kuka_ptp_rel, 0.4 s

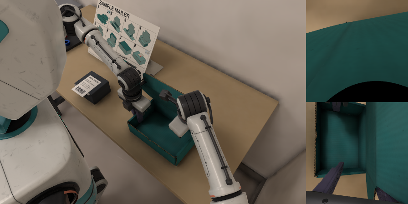R joints 78 44 -68 115 75 -87 -28, 488 -129 155, 32 22 -92, 94 5 34, 71. L joints 99 23 -111 109 87 -72 96, 411 71 41, 9 3 -100, 17 -98 -1, 11. Torso joints 311. Base. Camera 144 -365 790, 39 49 -78, 78 -62 0

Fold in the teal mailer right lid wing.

R: PTP_REL {A1 1.16, A2 1.54, A3 1.10, A4 -7.99, A5 4.80, A6 -1.59, A7 -10.56}
R: GRIP(69.8)
L: PTP_REL {A1 -0.03, A2 0.06, A3 -0.03, A4 0.05, A5 -0.06, A6 0.06, A7 0.01}
L: GRIP(7.0)
